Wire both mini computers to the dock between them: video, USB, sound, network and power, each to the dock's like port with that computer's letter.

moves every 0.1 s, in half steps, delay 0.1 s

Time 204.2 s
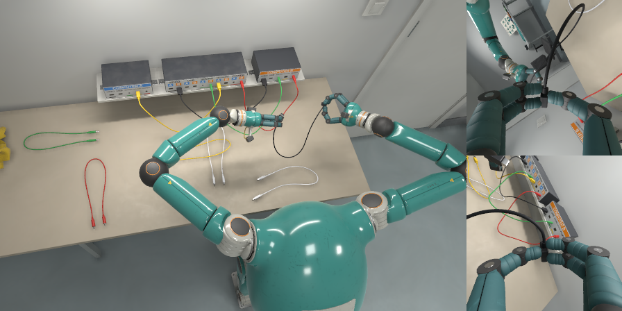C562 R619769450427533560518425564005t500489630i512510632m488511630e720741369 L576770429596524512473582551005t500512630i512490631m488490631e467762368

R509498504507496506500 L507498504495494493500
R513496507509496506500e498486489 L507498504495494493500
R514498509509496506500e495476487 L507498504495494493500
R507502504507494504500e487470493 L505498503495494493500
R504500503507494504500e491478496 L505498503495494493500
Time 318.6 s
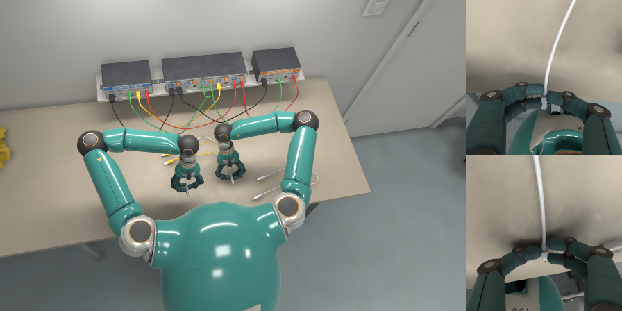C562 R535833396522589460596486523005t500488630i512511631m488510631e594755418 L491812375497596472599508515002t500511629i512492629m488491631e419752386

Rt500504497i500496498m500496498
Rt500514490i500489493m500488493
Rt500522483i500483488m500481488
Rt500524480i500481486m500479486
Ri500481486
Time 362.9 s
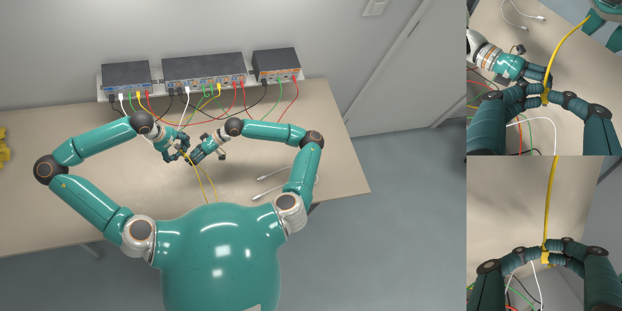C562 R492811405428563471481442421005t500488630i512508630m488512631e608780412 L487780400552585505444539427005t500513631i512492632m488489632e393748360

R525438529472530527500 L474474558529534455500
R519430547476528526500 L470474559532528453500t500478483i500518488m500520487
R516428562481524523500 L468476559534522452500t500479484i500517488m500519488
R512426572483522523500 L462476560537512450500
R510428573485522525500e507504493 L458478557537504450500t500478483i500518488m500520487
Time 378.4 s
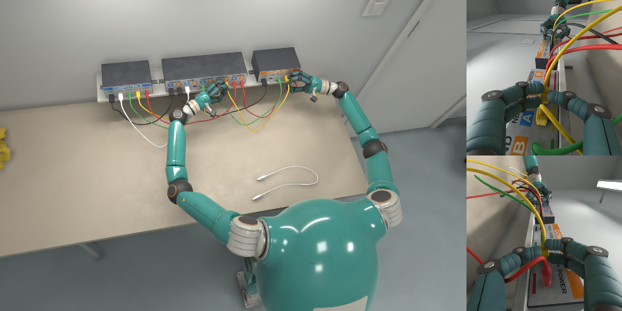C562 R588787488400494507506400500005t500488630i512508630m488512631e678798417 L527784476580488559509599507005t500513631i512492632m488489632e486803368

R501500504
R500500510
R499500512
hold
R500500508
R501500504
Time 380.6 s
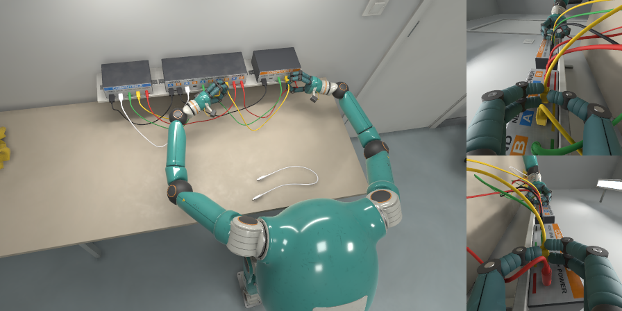C562 R588787488400494507506400500005t500488630i512508630m488512631e679798417 L527784476580488559510599507005t500512631i512492632m488489633e486803368

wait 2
Lt500473477m500525482
Rt500517486i500488491m500484490 Lt500481485i500514489m500517488
Rt500503496i500501498m500497497 Lt500496495i500500495m500502495
Rt500493499i500510500m500506499 Lt500506498i500490498m500493498
Rt500491500i500511501m500507500 Lt500508499i500489499m500491498
Rt500491500i500510501m500507500 Lt500509500i500490501m500491500
Rt500496500i500504500m500504500 Lt500505500i500496501m500496500
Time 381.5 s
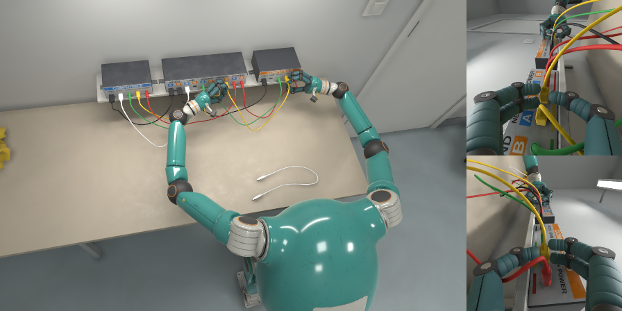C562 R588787488400494507506400500015t500483629i512515630m488516630e679798417 L527784476580488559510599507015t500517629i512485630m488485630e486803367

Ri500501500m500501500 Lt500501500
Rt500501500 Lt500499500m500501500
hold
hold
hold
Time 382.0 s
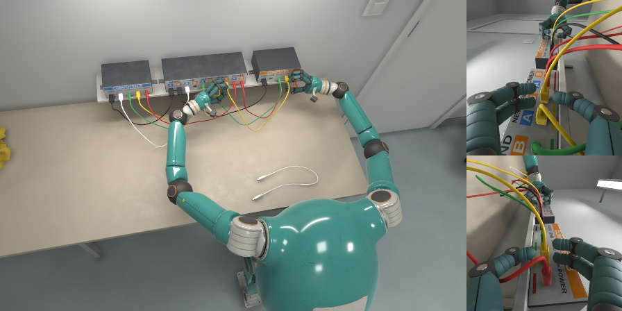C562 R588787488400494507506400500023t500480629i512519630m488519630e679798417 L527784476580488559510599507022t500520629i512481631m488481630e486803368

R500500498 L500500498
R503500488 L501500488
R507500479 L501500476
R511500468 L502498462
R515498458500498500500 L499494447
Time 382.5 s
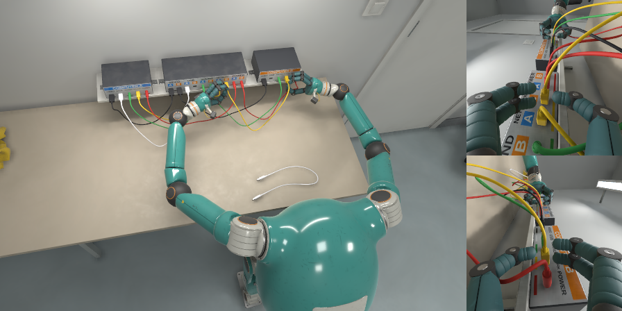C562 R589787486400494507506400500022t500480629i512519630m488519630e682799416 L527784474580488559510599507022t500520629i512481631m488481630e485804365

R523494452 L492484435
R530484449 L487472428e457492435
R536472447 L486454423500502502500e455480435
R539462445 L493442429495502503500e463478445
R533454442502498498500e549490472 L513438448485502505500
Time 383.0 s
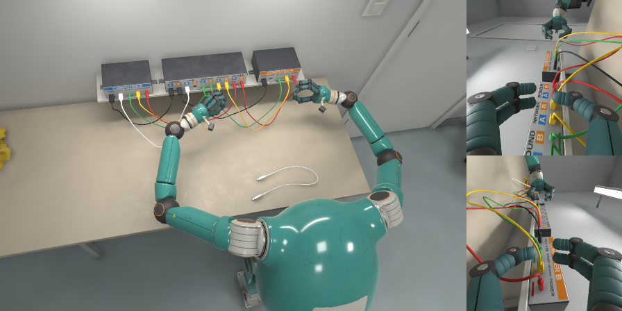C562 R596783473400495507505400500022t500480629i512519630m488519630e695801408 L525778456580489559509599507022t500520629i512481631m488481630e475804349

R521452443505494497500 L537444469472504508500
R498470444511488494500 L559456492460504514500e461374510
R479490446519480490500 L570472507449500518500e476360534
R463510445524474483500 L569480511445496519500e498372549
R453524443531470480500 L568486509443492518500
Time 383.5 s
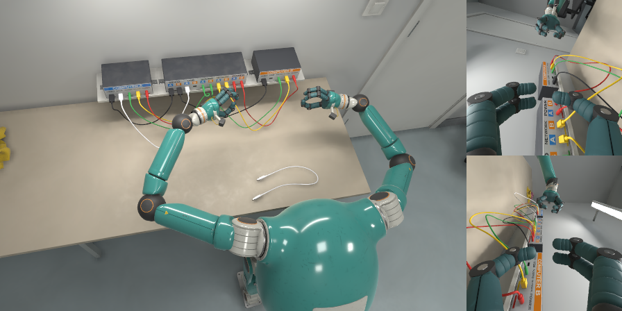C562 R598775456400501496500401489022t500480629i512519630m488519630e703797406 L538765449580519557497596472022t500520629i512481631m488481630e465772350

R450532438535466481500 L569490503440488520500
R451536436535464481500 L568498497440486520500
R453538434537464479500e465482529 L567506486440484524500
R457540435537464479500e465480527 L557518474443482528500
R461542436537464481500e464484525 L538530455448476532500
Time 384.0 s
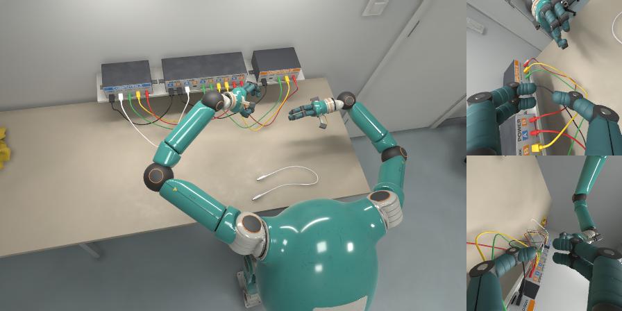C562 R585783439407522471491409458022t500480629i512519630m488519630e695795412 L555766448568559545487569429022t500520629i512481631m488481630e473755364

R463544437538464484500 L518546438452470532500
R466542439538464484500 L492558426459462530500
R470544440538464484500 L469564419463454527500
R472544441538464484500 L450564421468448524500
R476544443538462486500 L442562430473446523500
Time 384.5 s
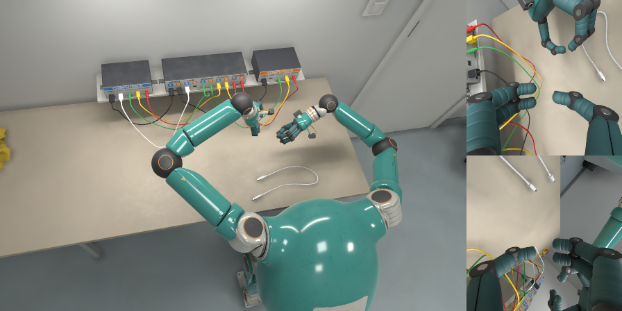C562 R576797420428552454500434425022t500480629i512519630m488519630e681791419 L554781429531591528505528404022t500520629i512481631m488481630e477744367

R479546446537462488500 L438560437472448527500
R481546449537464488500 L437560441470452532500e502490498
R482546451539464488500 L436558445469456540500
R484546451539462488500e454480514 L435554449470462545500
R487544456537464490500 L442548457473470547500
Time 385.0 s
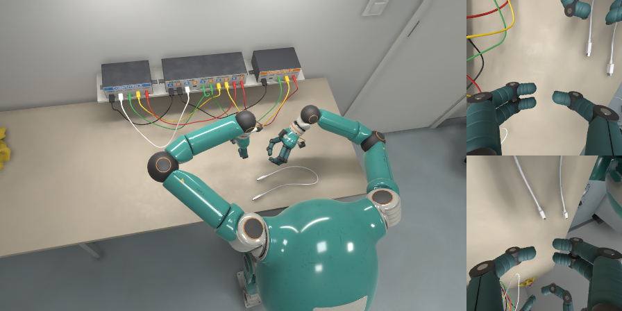C562 R571809407450574456522461410022t500480629i512519630m488519630e671789423 L537797413496599511541512409022t500520629i512481631m488481630e476742365

R489540459535464491500 L447544460475478550500e532502542
R491532467528472494500 L460534469478484542500e531490535
R494522480519482496500 L474520480488490528500e527486524
R496512489509490498500 L486510489495496515500e516486512
R499504496502496498500 Le505494503
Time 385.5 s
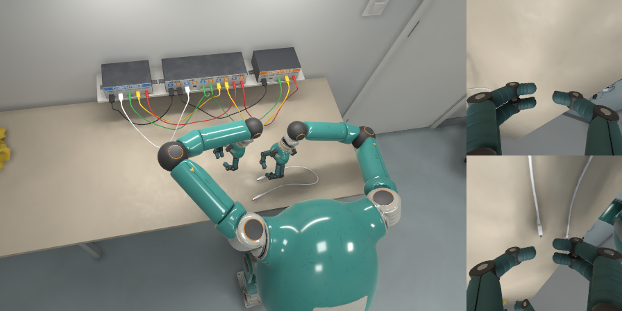C562 R569819397467589468546485412022t500480629i512519630m488519630e661786425 L523807403459590488554513417022t500520629i512481631m488481630e483741374

hold
L502500500500500500500
hold
Rt500501500i500499500m500499500 L500500500
R500508500t500502499m500498499
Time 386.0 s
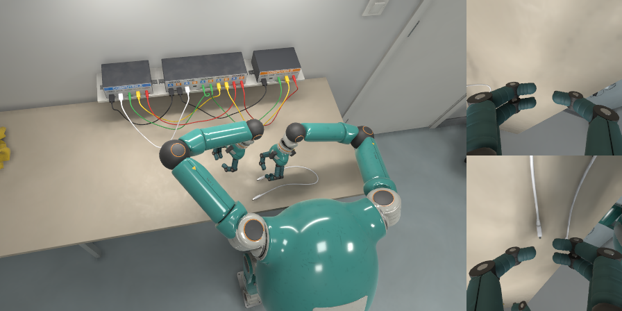C562 R568820397468589468547486413022t500480629i512519630m488519630e660786425 L523807402456589487554514417022t500520629i512481631m488481630e484740374

R502522502500502500500t500500501m500499500
R501536504t500503499i500498499m500498499
R503548505500502502500t500508496i500493497m500493497
R502548502500502502500t500501500i500500501m500500501
R502540500t500503499i500497500m500497500
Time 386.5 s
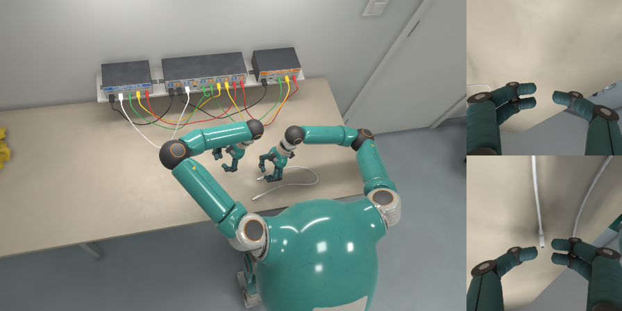C562 R569828397467589468546486412012t500485627i512515629m488515629e662791423 L523807402456589487554514417022t500520629i512481631m488481630e484740374

R500528500t500497503i500502502m500502502
R500516500
R500508500m500502501
hold
R500504500t500499500
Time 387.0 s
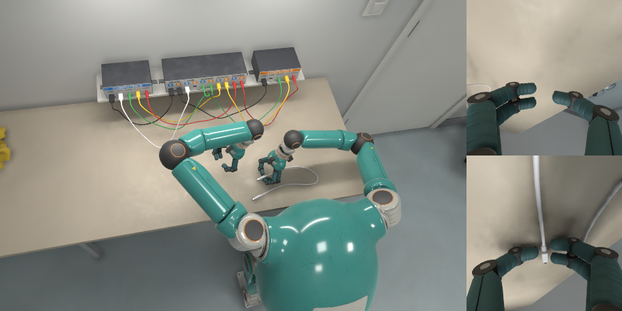C562 R569833397466589469546486412016t500483629i512516629m488517631e663793422 L523807402456589487554514417022t500520629i512481631m488481630e484740374

Rt500498500i500502502
Rt500501500i500501502m500498500
R500500500t500505500i500497501m500495500
R500496500
Rt500504500i500496501m500495500
Rt500503500i500496501m500495500
R500498500t500503500i500495500m500495500
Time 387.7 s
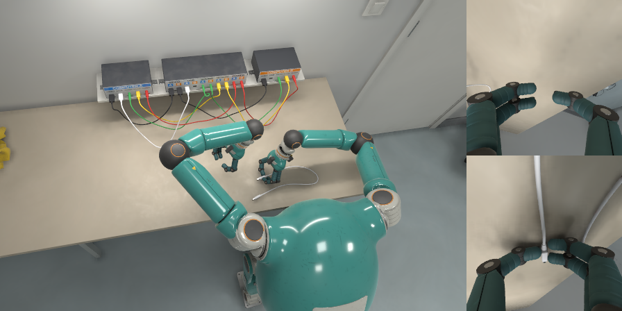C562 R569833397467589468546486412007t500488629i512513630m488511631e662793422 L523807402456589487554514417022t500520629i512481631m488481630e484740374

Rt500498500i500495500m500500499
Rt500501499i500499499m500498499
Rt500512493i500491495m500489494
Rt500521485i500485489m500482489
Rt500524480i500481486m500479485
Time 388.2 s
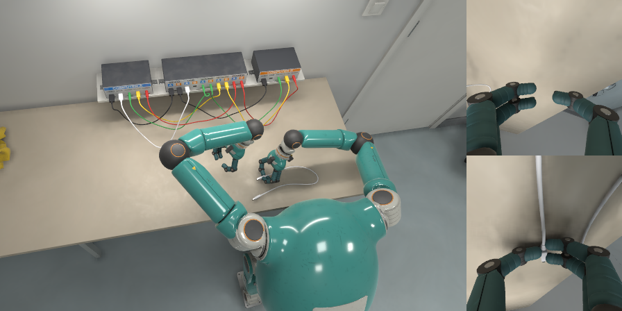C562 R569833397466589469546486412003t500489630i512509630m488509630e663793422 L523807402456589487554514417022t500520629i512481631m488481630e484740374

Ri500481487
Rt500524479
Rm500478485
Ri500481487
Lt500499500i500502500m500501500
R500498500 Lt500498499i500502499
R500492500 Lt500499500i500501500
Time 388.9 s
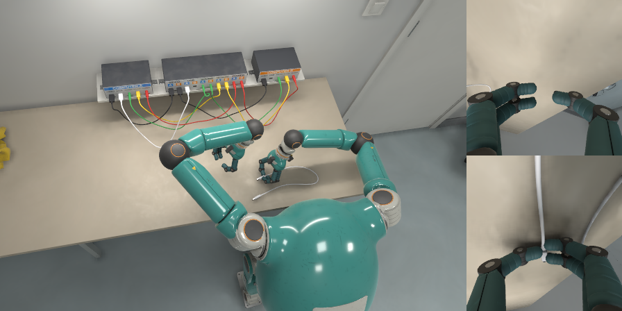C562 R569832397467589468546486412002t500489630i512507630m488509630e663793422 L523807402456589487554514417020t500519629i512482631m488482630e484740374

R500480500 Lt500497499i500503499m500502499
R500470500 Lt500500501i500501500m500500501
R502460500 L511504494t500498499i500502499m500502499
R505454503 L526508483t500500501i500499501m500500501
R520454513 L552514466
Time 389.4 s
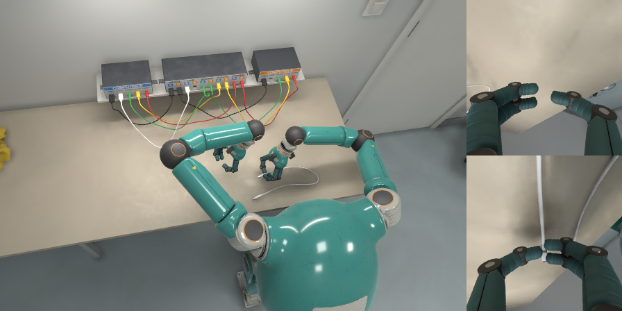C562 R569825398466589469546486412002t500489630i512507630m488509630e662790424 L524808401456589487554514417017t500518629i512484630m488483630e484740375

R538460523 L580522452
R552468534 L597528441
R561476540e561476495 L602530436
R563478540 L602530436
R561478538 L597528439
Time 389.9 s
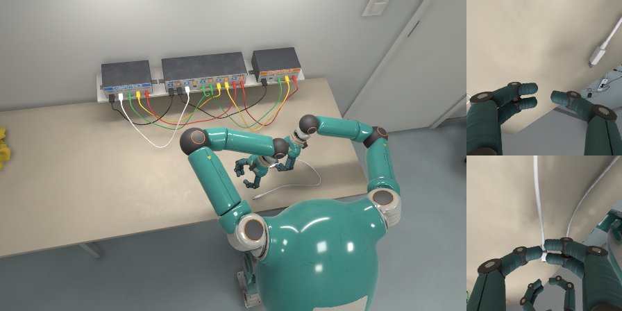C562 R582816406466589469546486412002t500489630i512507630m488509630e672783424 L548815387456589487553515417018t500518630i512483631m488483631e498743388

R549486529 L576522453
R532490521 L552514468
R516494512 L526506483
hold
hold
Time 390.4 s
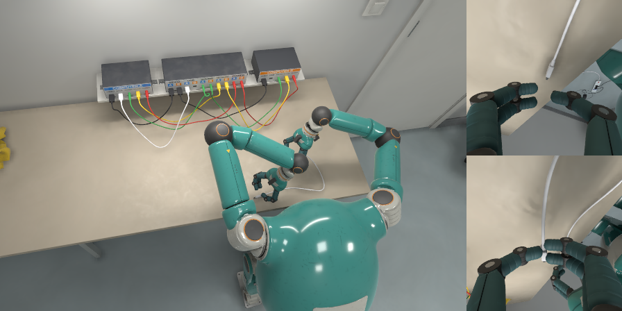C562 R591812412466589468546486412002t500489630i512507630m488509630e683780422 L563819377456589487554514417018t500518630i512483631m488483631e517747398

hold
R500500500
L502504500500502500500
L504512501500508500500
L508520502498516500500
L509530504498524500500
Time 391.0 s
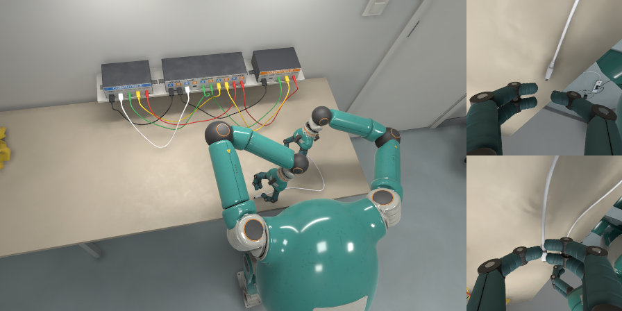C562 R591813412467589468546486412002t500489630i512507630m488509630e683780422 L563821377456589489550514415018t500518630i512483631m488483631e519749399

L511536505500524500500
L508538502500518500500e527518508
L504536501500510500500
L500530500
L500524500
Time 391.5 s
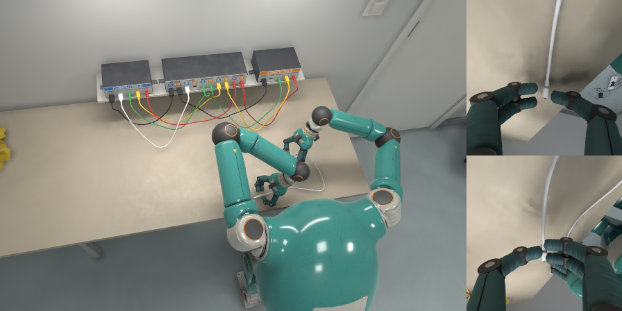C562 R591813412467589468546486412002t500489630i512507630m488509630e683780422 L565830378454589495536514408018t500518630i512483631m488483631e524754401

L500516500
L500510500
Li500500501
hold
hold
L502504498t500501500
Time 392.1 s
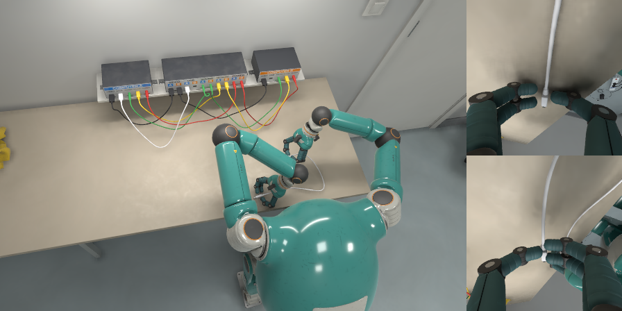C562 R591813412467589468546486412002t500489630i512507630m488509630e683780422 L565833378455589496536514408018t500518629i512483629m488483631e524755401

L504502499i500500502
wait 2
Li500500502
hold
Lt500496500i500504502m500505500
L500500500t500495500i500505501
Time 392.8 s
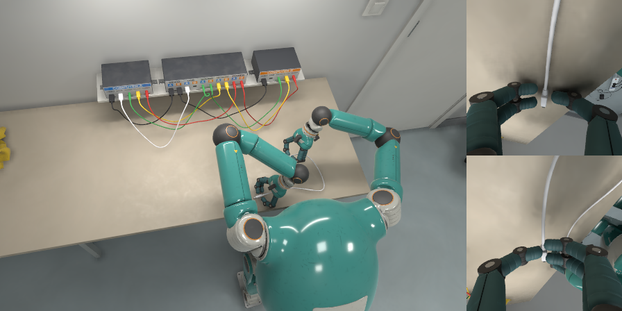C562 R591812412467589468546486412002t500489630i512507630m488509630e683780422 L566832378455589496536514408017t500518629i512483630m488484631e524755401

L500496498m500506499
Lt500496500i500505500m500506500
Lt500497500i500505500m500505500
Lt500497500i500505500m500505500
Lt500502500i500505500m500499500
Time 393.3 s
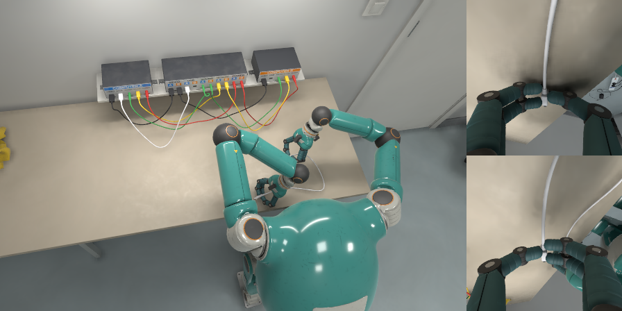C562 R591812412467589468546486412002t500489630i512507630m488509630e683780422 L566832378455589495536514408005t500512630i512490631m488490631e524755401

Lt500495497i500505497m500505497
Lt500485490i500512492m500513492
Lt500477483i500518487m500520487
Lt500476480i500519486m500521486
Li500519486m500522485
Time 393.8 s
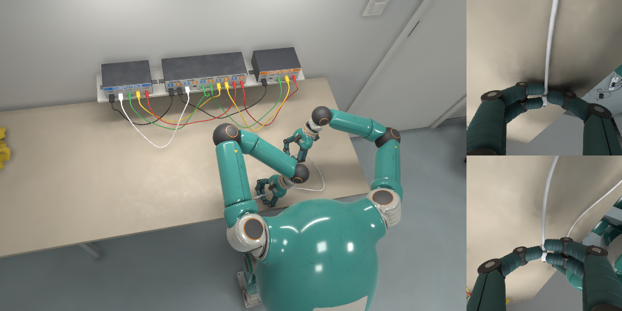C562 R591812412467589468546486412002t500489630i512507630m488509630e683780422 L566832378455589495536513408002t500512630i512493630m488491630e524755401

Lt500476479i500519486
hold
Lt500475479i500520486
hold
R500498502496504501500 L500494502
R502494502490508506500 L500484502
R503488505481514510500 L500464500498502500500
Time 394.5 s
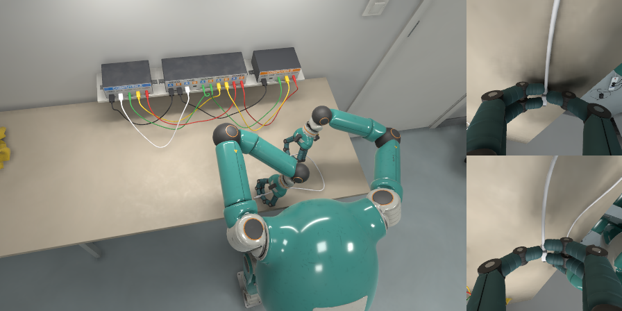C562 R591812412464587466544484411002t500489630i512507630m488509630e684781421 L566830378455589495536514408002t500511630i512493630m488491631e524754401

R503484507475520513500 L500448498497504497500
R502480509470524514500 L505446497492514490500
R502478509468524516500 L507450495487524483500
R502476511466524515500 L511462494481534475500
R502476511466524515500 L514472493476542468500
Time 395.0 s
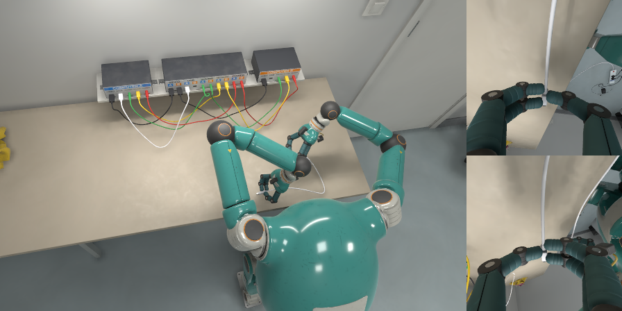C562 R591807414447572455529466411002t500489630i512507630m488509630e690785418 L567818377463593494524503403002t500511630i512493630m488491631e519747398

R501474513466524513500e524512483 L513474495475546466500
R499474514465524511500e519510486 L512470501475546464500
R498474520465524511500 L511466505478546462500
R497476522465524511500 L508462510478544458500
R494474525465522511500 L502458519481540455500
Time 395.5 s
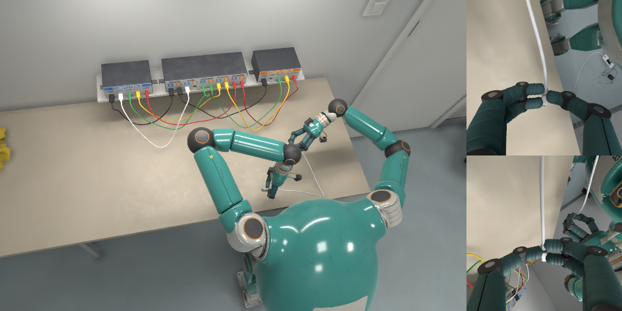C562 R591798419427546450514438423002t500489630i512507630m488509630e697790412 L572808377494598481474480406002t500511630i512493630m488491631e500751391

R492476527463522508500 L494456529484534450500
R491474531463522508500 L483458539488526444500
R491472531463522508500 L473460547492518443500
R491472533462522506500e503506497 L465458556499510440500
R490472535462520506500e500504498 L460458561505502440500
